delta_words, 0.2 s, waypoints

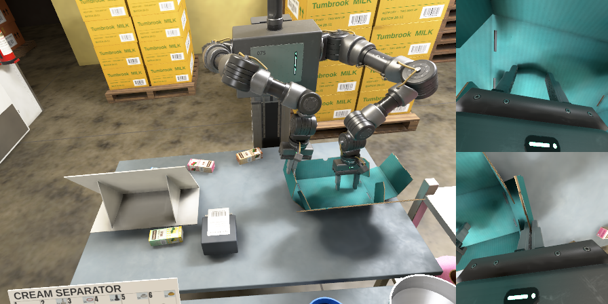R 166 770 804, -16 99 -1, -99 -16 -5, 2. L 396 889 814, 0 98 -18, -100 0 -2, 58. Base. Camera 1685, -6 63 77, 100 9 0

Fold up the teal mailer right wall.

R left 29 down 7 near 5 tipaway 1 tipright 13 open 25 L right 1 down 11 near 1 tipaway 0 open 1 B500500500
